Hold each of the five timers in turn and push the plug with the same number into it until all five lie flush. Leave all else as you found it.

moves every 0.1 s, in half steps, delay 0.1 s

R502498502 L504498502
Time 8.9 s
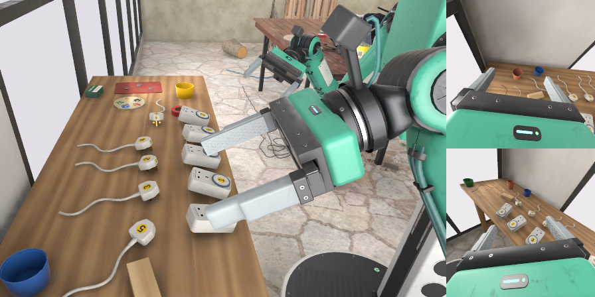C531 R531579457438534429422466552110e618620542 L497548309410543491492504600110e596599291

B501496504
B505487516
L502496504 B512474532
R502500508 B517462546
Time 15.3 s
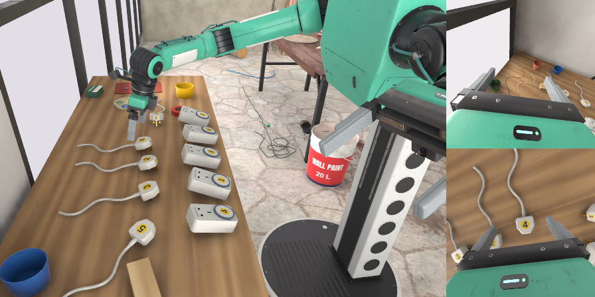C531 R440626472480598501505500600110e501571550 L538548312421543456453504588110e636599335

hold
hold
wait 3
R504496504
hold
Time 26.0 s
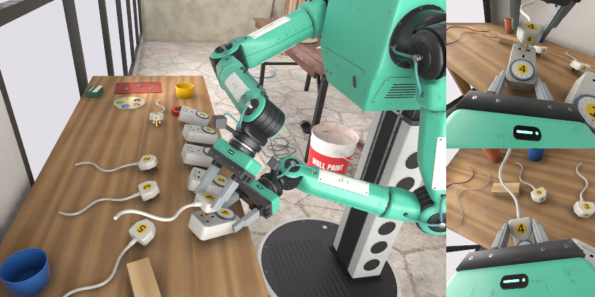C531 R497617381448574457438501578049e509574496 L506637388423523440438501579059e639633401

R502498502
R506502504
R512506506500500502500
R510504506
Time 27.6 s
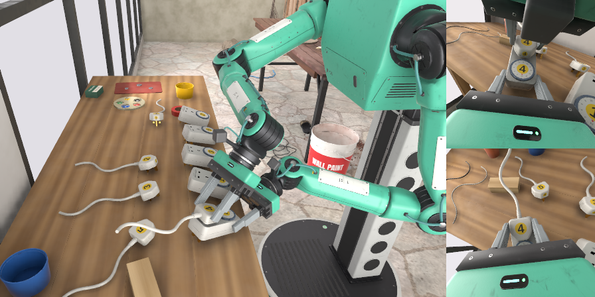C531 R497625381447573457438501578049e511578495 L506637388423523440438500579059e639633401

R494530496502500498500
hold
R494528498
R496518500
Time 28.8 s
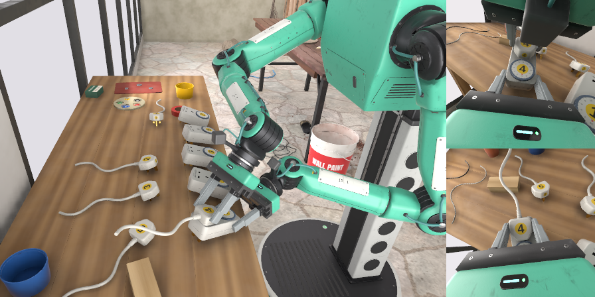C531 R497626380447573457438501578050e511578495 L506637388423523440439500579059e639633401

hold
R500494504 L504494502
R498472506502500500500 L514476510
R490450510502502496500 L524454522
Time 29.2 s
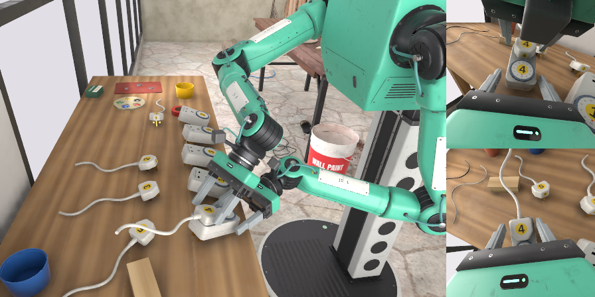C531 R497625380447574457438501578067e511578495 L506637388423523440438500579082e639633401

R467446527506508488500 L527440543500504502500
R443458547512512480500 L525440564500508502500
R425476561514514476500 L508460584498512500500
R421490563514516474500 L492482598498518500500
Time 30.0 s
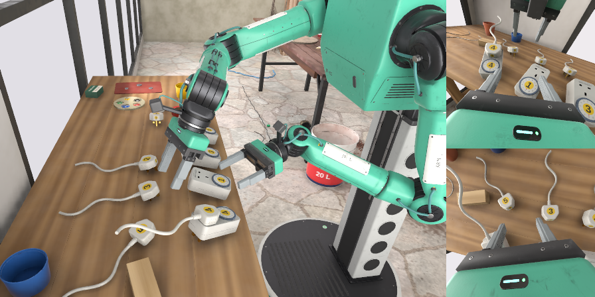C531 R473616398465591478452502587067e504567502 L508624418414522453452500588082e640633411

R429516559514516476500 L482502608500522500500
R441524551512514480500 L480502606500522502500
R461532533508508488500 L482504598500520502500
R484534516504504494500 L486502588500518500500
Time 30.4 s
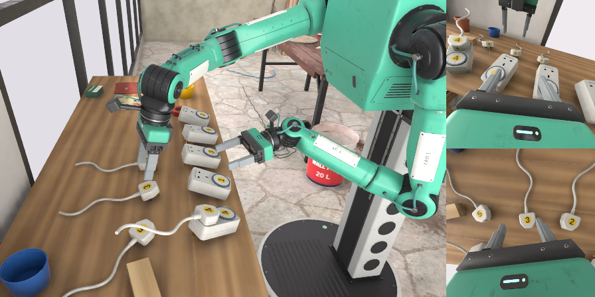C531 R458620410481598492462500592067e503565501 L504625440408522467466500594082e635634417

R496522506 L491500572500516500500
L493500554500512500500
L495500528
hold
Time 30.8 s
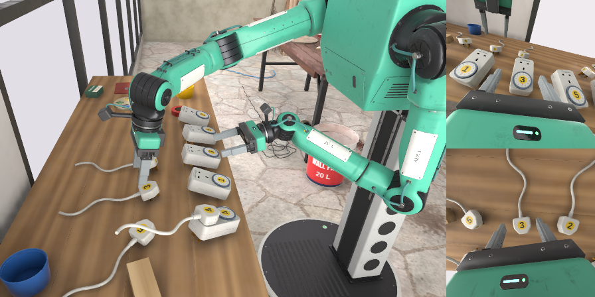C531 R455625412484598494463500593067e504566499 L501625455405521476476501597082e631634421

hold
hold
R510520504 L494520498500502500500
R516542506500500502500 L486540498500504500500
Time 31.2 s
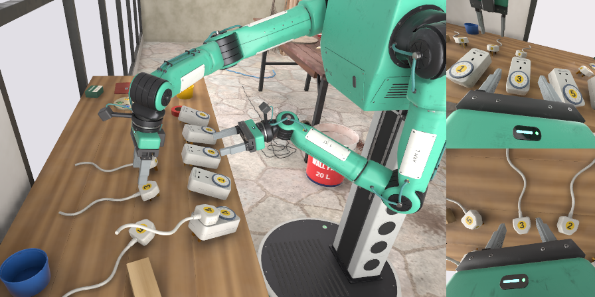C531 R455625412483598494463500593067e504566499 L501626457405522478478500597082e630634421

R516552506 L482546498500504498500
R510544502498500502500 L484540498
R506534502 L488530498
R502524502 L492522500
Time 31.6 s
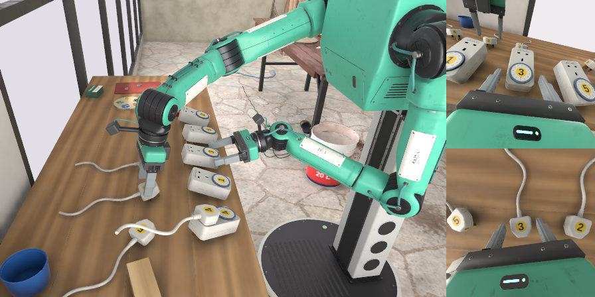C531 R458634413482598493463500593067e505571501 L497634456405522480480501598082e628635418

L498510500
R502502500
hold
R504498500500500500472 L502498502500500500467
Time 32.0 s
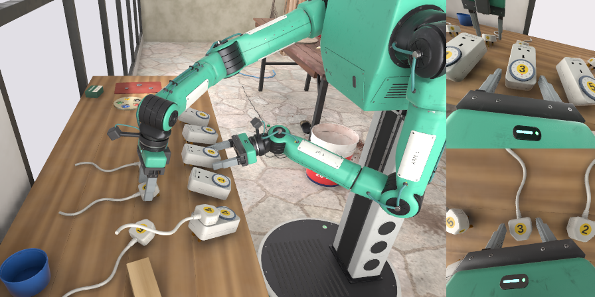C531 R458638413482598493464500593067e506573501 L496637456405522480480501598082e627635418

hold
hold
hold
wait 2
R502472502498500508500 L502498498500498500500
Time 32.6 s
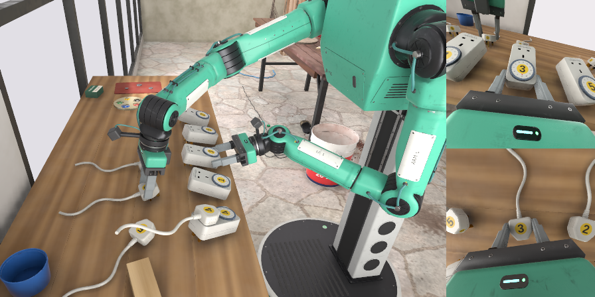C531 R458638413482598493464500593049e506573501 L496637456405523480480501598059e627635418

R504446504494500518500 L502498496500494500500
R512424512490498526500 L504498494500488500500
R524416520487496530500 L506498492500482502500
R539422537485492530500 L506498490500476502500
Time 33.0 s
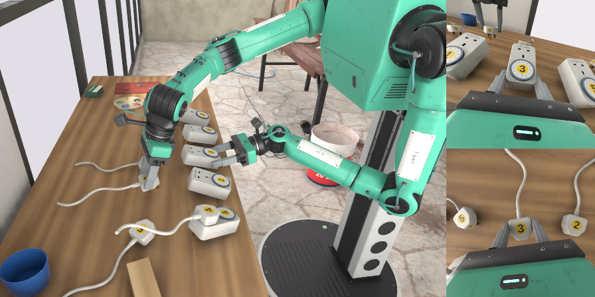C531 R459628414471595489463500593049e503571508 L496637455406523476475500597059e627635420

R553436551485488528500 L506498488500474500500
R565454561488486526500 L506498488500472500500
R571468565490484522500 L508498488500474500500e481496530
R573480569492482518500 L508498488500476500500e470502507
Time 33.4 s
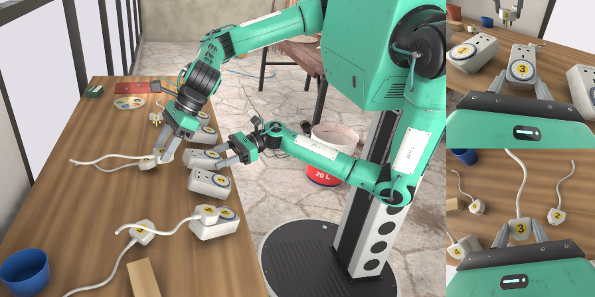C531 R469614424453585476456501590049e500571529 L497637452412522459458500591059e626634429

R573490569492482516500 L506498488500480500500e464504493
R569504563492486516500 L504498492500484500500e468504491
R561518553494488512500 L504498494500490500500e478504494
R541530535496492508500 Le488502496
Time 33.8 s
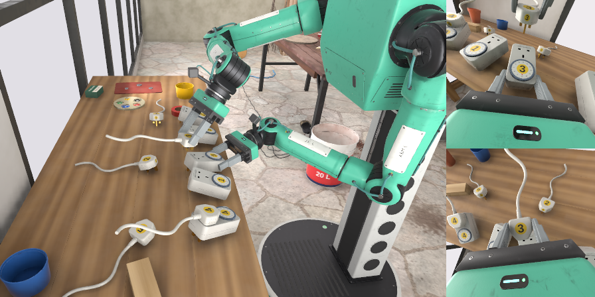C531 R483612438446576464446501584049e502573549 L498637450419523446445500583059e620634429

R522534516
R510524504
hold
hold
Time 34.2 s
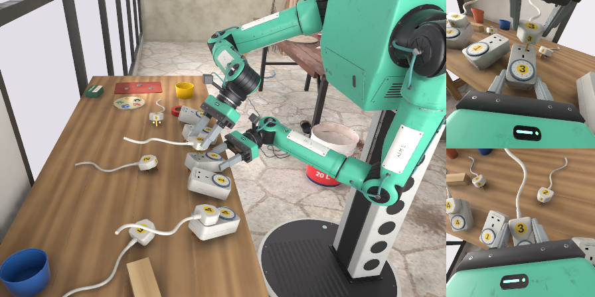C531 R489617443445574461443501582049e505578556 L498637450420523445443501582059e619635428

hold
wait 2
R502498496
hold
hold
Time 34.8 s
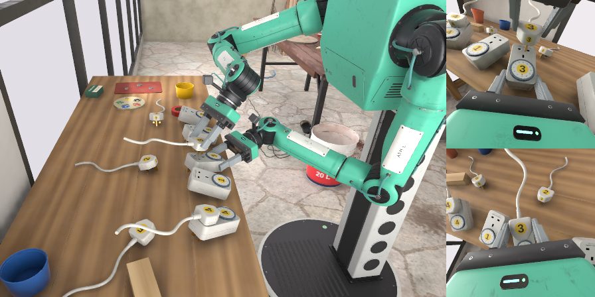C531 R489618443445574461443501582049e505578556 L498637450420523445443501582059e619635428

hold
R510502502500498502500
R516504502
R514504502500498502500
hold
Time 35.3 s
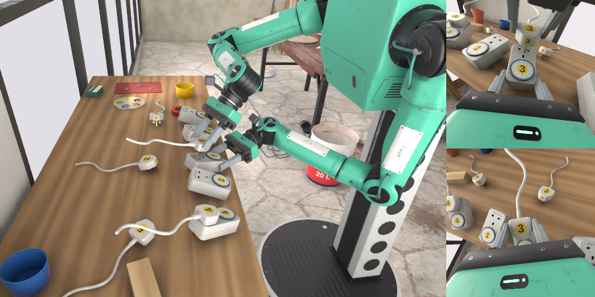C531 R490618443445573461442500582049e506578556 L498637450420523445443501582059e619635428

R500504498
R498508498
R498512496
R498514496
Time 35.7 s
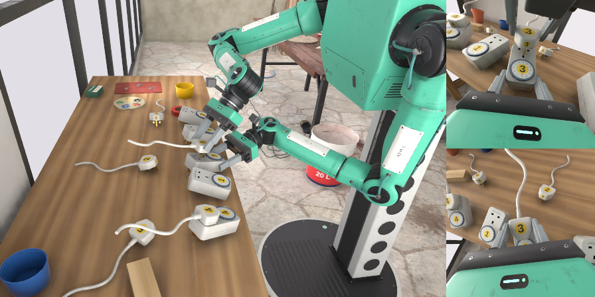C531 R491620443445573460442500581049e506579556 L498637450420523445443501582059e619635428

R498516496
R496520494
R496524494
R494528494
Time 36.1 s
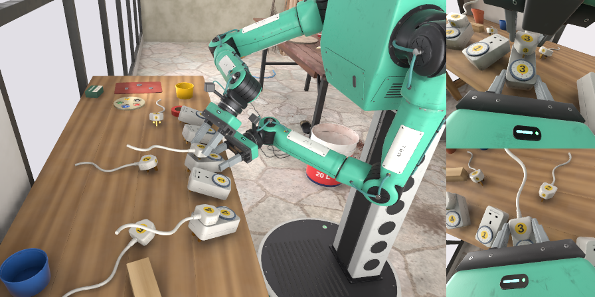C531 R490623443445573460442500581049e507580556 L498637450420523445443500582059e619635428

R494532494
R494532494
R492534492
R494530494
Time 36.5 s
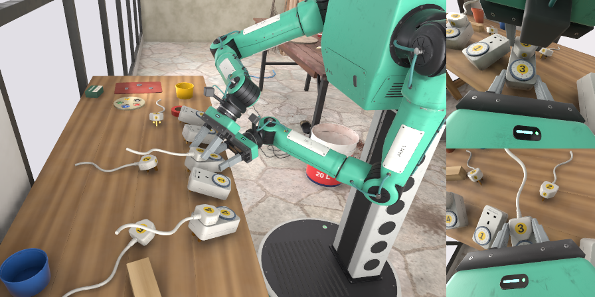C531 R489625442444573460442500581049e507582555 L498637450420523445443500582059e619634428

R494532494
R494530496
R498520498
R502508500
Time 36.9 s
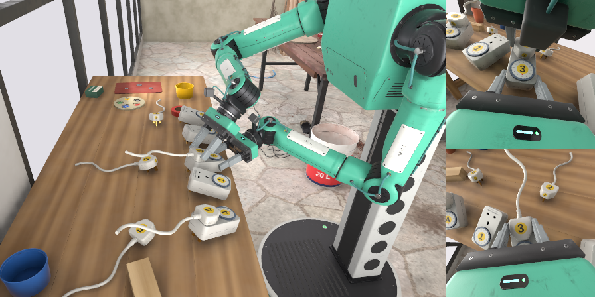C531 R489626442443572460442500581049e507582555 L498637450420523445443500582059e619634429

R504500500
R504496500
R504494500
hold
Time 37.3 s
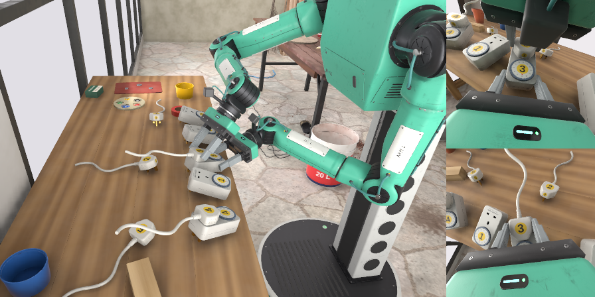C531 R489626442444572460442500581049e507582556 L498637450420523444443500582059e619635429

R504494498502500498500
hold
R502498500500500500500
hold
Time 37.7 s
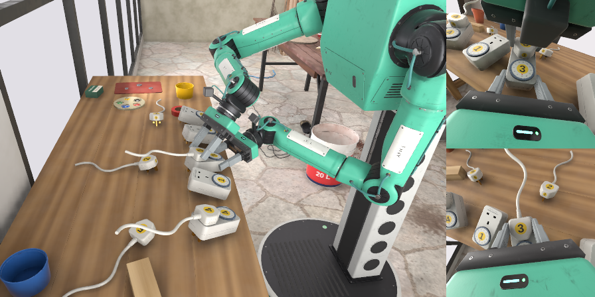C531 R489625442444573460442500581049e507581555 L498637450420523445443500582059e619635429

R502498500
hold
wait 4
R502498500500500500518 L502500500500500500523
hold
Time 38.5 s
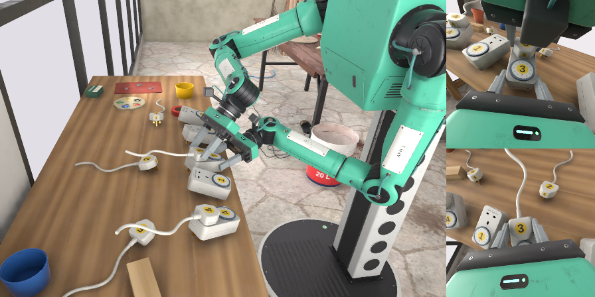C531 R489626442444573460442500581049e507581556 L498637450420523445443500582059e619635428

hold
hold
L502498498
R502480500502502498500 L510486502
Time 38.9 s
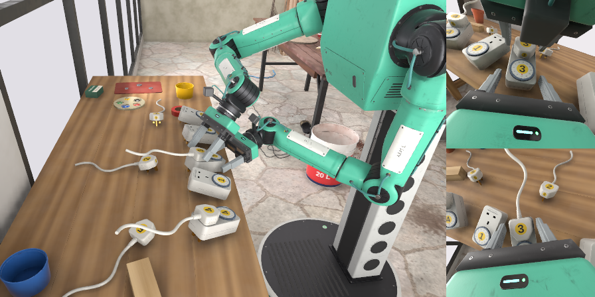C531 R489625442444573460442500581067e507581556 L498637450420523445443501582082e619635429

R500450504502504496500 L520464510
R492436516498512496500 L532444509500504502500
R481446536496524492500 L538434499500512502500
R473468547496534490500 L532450475500522500500
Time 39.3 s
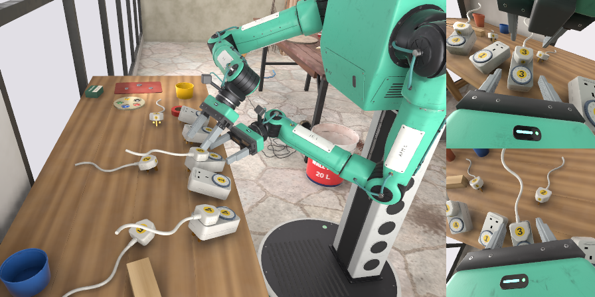C531 R488617444444574462445501584067e505578556 L502631452419522446444500583082e622634429

R471484549496536490500 L519476450500528500500
R469496549496536490500 L511496434500532500500
R469500549496536488500 L507500430500534502500
R471502551496536488500 L507502432500536502500
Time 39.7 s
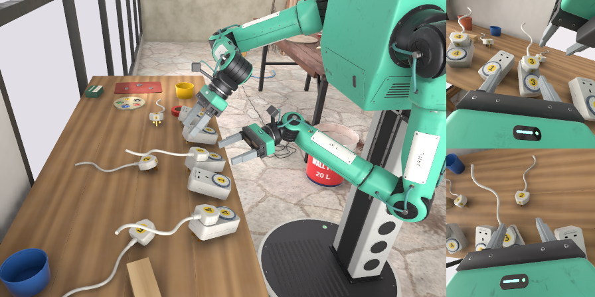C531 R481613456442578476471508595067e506577560 L507625441409523465464500593082e631635414

R473502551494536490500 L507504432500536502500
R473502551494536490500 L509502436498532502500
R471500551496536490500 L509502442498530500500
R471500551496536490500 L507502452500526500500
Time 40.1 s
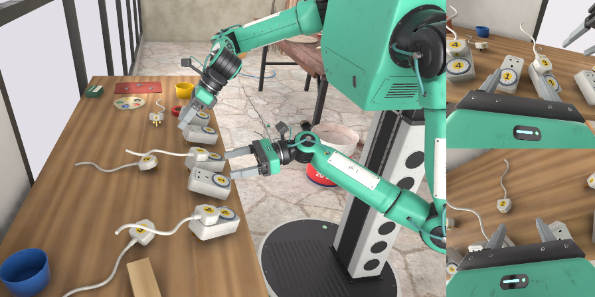C531 R475614465444582487495513599067e508578565 L508625429403521486485500599082e636631384

R473502551496536490500 L505500462500520500500
R473502553496536490500 L504500478500512500500
R475502554496536488500
R473500553494536488500
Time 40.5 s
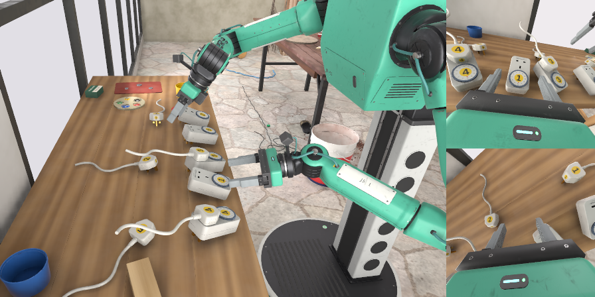C531 R468615478449586500525515596067e510578568 L509625420402522501501500600082e636623365

R473500551494536490500
R475500550496536490500
R475500550496536490500
R475500550496534490500
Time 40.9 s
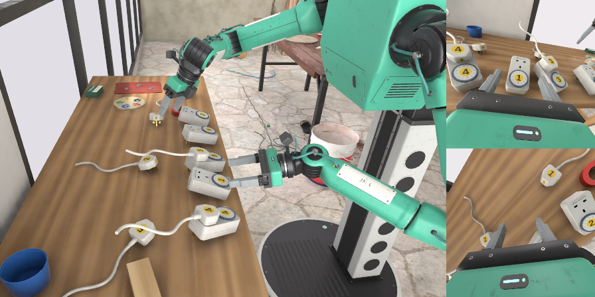C531 R463615487457590508548515587067e511578570 L509625421402522500501500600082e637623364

R475502552496536490500
R475502552494536490500
R475502550494536490500
R475500550496536490500
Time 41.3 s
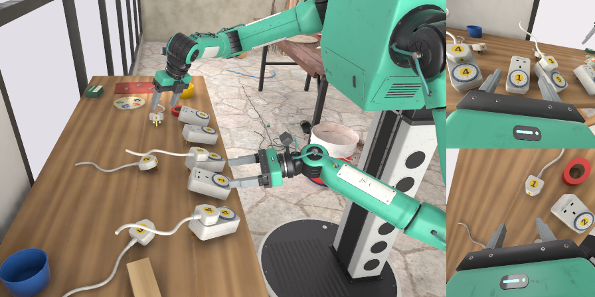C531 R456616499469594516572513568067e512578573 L509626421402522500501500600082e637623364

R475498548496536488500
R475498548494534488500
R477500548494534490500
R477502550496536490500
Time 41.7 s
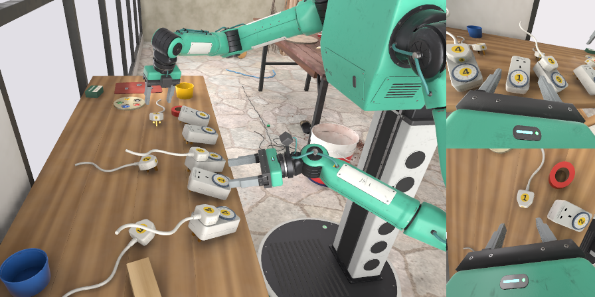C531 R451616509481596519588508547067e512578573 L509626421402522500500500600082e637623364

R475504550496536490500
R475508546496534490500
R479516542496532490500
R485526532496524494500
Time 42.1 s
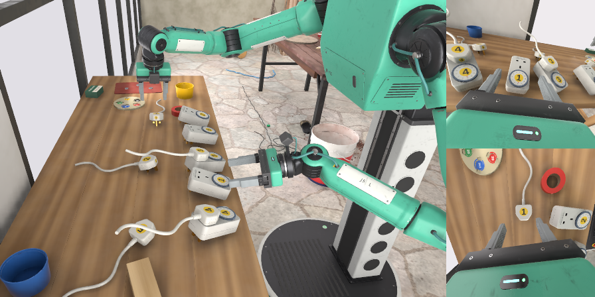C531 R445618519494598520597501523067e512578574 L509626421402522500500500600082e637623364

R494534518498514498500
R498528506
hold
hold
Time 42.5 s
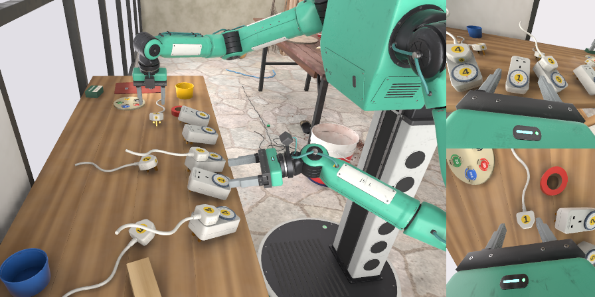C531 R443625522498598519599499514067e513580573 L509626421402522500500500600082e637623364

R502498500500500500500
hold
hold
R510510502 L496512498
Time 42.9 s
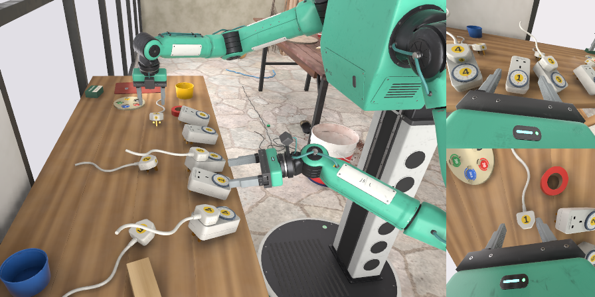C531 R443625522498598519599499514067e513580573 L509626421402522500500500600082e637623364

R524528508500502502500 L484530498
R524542510 L480540498498502500500
R512548506 L482542500
R504542502 L486536500
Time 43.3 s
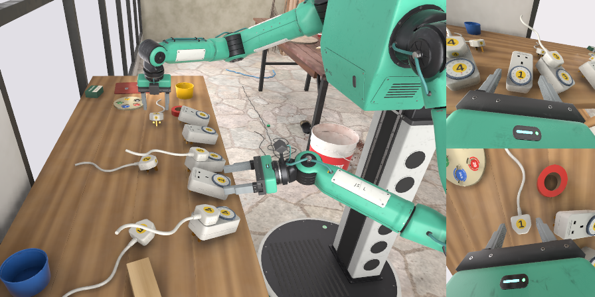C531 R447631524498598519599500513067e516582575 L506632420402522501501501600082e635624366

R502532500 L488526500
R502516500 L494512500
L500504500
hold
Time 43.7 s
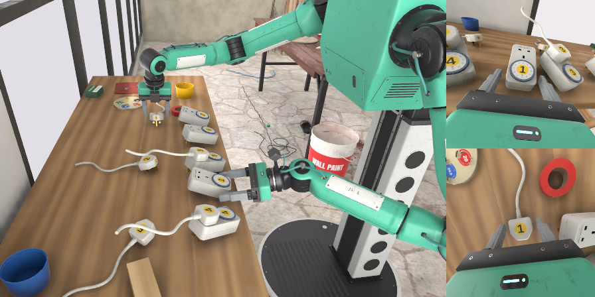C531 R447637524498598519599500513067e517585575 L503637420402522501501501600082e634625368

R502498500500500500472 L502500500500500500467
L502498500
hold
hold
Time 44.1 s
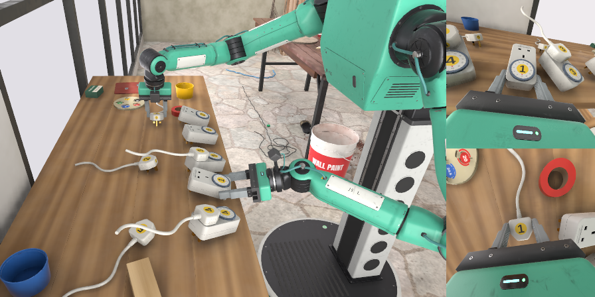C531 R447637524498598519599500513049e517585575 L503637420402522501501501600059e634625368

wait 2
R502472498508500502500 L502498498500496500500
R504442496518498504500 L502498498500492502500
R508416484528494505500 L502498498500486502500
R515410470532488507500e456442475 L502498496500482500500
